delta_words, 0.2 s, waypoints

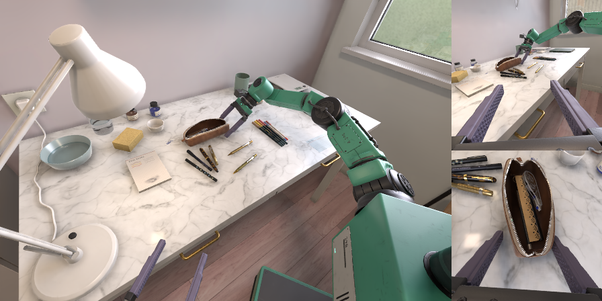R 29 521 695, -63 74 -25, -43 -7 90, 80. L -55 433 151, 27 7 96, 96 0 -27, 80. Camera 539, 5 68 73, 100 -8 0

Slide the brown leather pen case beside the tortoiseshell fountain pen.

R right 7 down 1 near 7 tipnear 1 ccw 2 tipright 2 L right 0 tipaway 0
